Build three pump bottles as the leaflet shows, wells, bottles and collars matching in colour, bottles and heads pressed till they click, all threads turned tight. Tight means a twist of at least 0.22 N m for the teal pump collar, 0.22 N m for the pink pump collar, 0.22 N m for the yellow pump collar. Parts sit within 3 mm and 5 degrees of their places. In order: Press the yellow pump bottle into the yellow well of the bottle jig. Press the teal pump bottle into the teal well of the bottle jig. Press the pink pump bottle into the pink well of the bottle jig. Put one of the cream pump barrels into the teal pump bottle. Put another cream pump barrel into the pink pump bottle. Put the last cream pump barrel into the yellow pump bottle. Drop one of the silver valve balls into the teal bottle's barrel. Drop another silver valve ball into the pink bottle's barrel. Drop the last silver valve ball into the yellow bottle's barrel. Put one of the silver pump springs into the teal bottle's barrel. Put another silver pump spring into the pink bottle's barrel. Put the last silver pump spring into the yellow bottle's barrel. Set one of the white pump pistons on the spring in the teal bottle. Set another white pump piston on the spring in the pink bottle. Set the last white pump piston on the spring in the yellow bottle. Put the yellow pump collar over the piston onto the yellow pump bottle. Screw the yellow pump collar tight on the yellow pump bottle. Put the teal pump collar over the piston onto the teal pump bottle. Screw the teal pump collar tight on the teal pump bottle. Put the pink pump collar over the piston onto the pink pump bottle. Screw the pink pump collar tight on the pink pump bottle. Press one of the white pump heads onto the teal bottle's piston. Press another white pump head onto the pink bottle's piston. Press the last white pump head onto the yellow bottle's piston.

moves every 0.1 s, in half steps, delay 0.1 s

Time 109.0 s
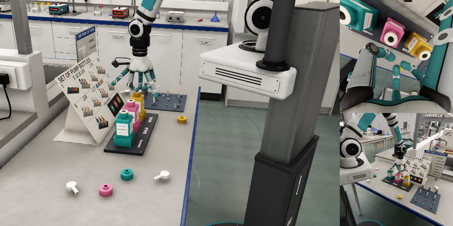C525 R471616553500600499557501582019t500483633i613463629m510514632r490514632l387464629e520466532

R539514596503498499500
R538514598
R538512598500498500500
R537512595500496500500
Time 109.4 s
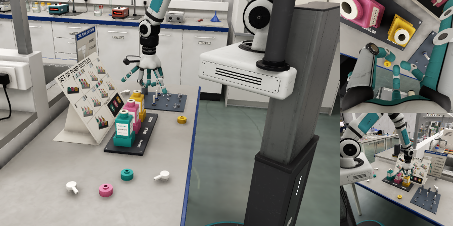C525 R477619572499600500556501583019t500483633i613463629m510514632r490514632l387464629e523469544

R537514595
R539514596503498499500
R539514596
R537518595500498500500
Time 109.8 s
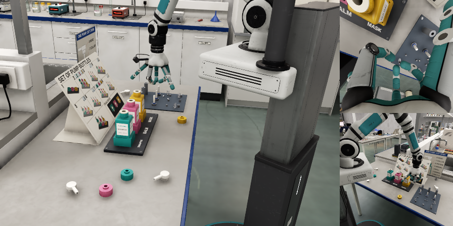C525 R486622596500600499554501584019t500483633i613463629m510514632r490514632l387464629e527475557

R537522595500498500500
R537530592502498501500
R534540589
R529554577503498499500
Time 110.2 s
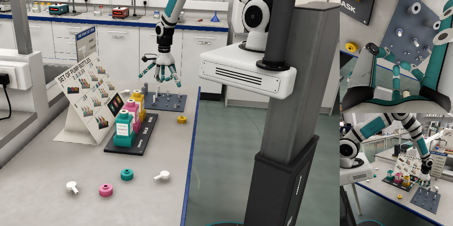C525 R494628618499600499553501585019t500483633i613463629m510514632r490514632l387464629e531484569

R526564562
R516564538502498501500
R507554517
R503528504
